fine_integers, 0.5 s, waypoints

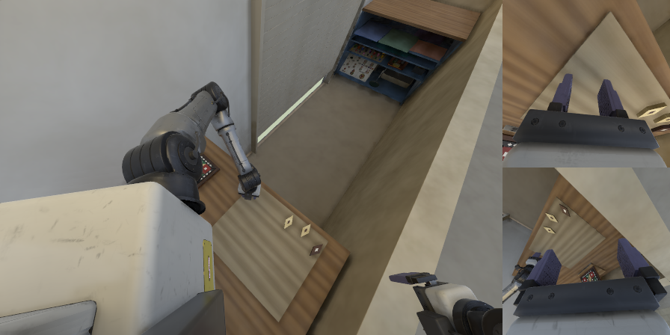R 480 -80 1244, 0 0 -100, 0 -100 0, 94. L 206 330 883, 0 0 -100, 95 -32 0, 44. Base. Camera 170 63 1669, 8 46 -88, 99 -16 0
47968,-8018,124430,31410,1,3,9400,20562,33029,88289,-25520,-18298,54,4397,0,0,0

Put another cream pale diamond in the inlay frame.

47967,-8037,124440,31415,0,3,9400,35601,19412,87801,-26405,-17007,33,4497,4,-28,-2
